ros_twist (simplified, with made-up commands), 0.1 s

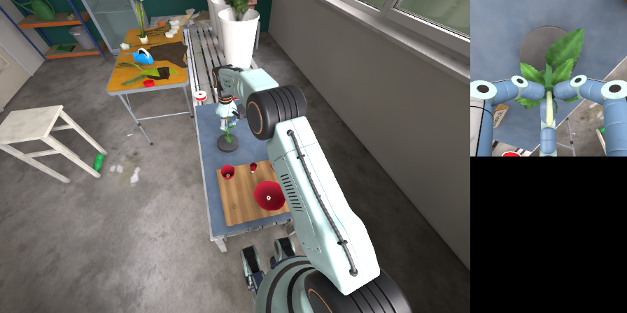R 632 101 150, -1 0 -100, -2 100 0, 12, tips 0 -14 132, 13 7 133, -11 6 133. Base. Camera 47 194 741, 56 -13 -82, -22 -97 0

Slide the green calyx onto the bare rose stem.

twist: {linear: {x: 0.000, y: 0.001, z: 0.100}, angular: {x: 0.00, y: 0.00, z: 0.00}}
gripper: {position: 0.016}
thumb: {thumb_x: 0.000, thumb_y: -0.022, thumb_z: -0.001}
index: {index_x: 0.020, index_y: 0.009, index_z: -0.001}
middle: {middle_x: -0.020, middle_y: 0.009, middle_z: 0.000}
cmd_vel: {linear: {x: 0.000, y: 0.000}, angular: {z: 0.00}}
